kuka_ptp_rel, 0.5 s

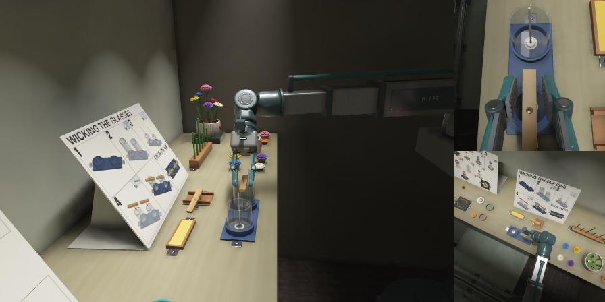R joints -9 89 119 103 40 -85 95, 717 251 92, -3 64 -77, 100 4 0, 28. Torso joints 588. Base. Camera 631 950 408, 17 -93 -31, -99 -17 -4

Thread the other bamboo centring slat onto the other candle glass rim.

PTP_REL {A1 1.05, A2 3.44, A3 16.9, A4 17.1, A5 -2.37, A6 -2.07, A7 3.50}
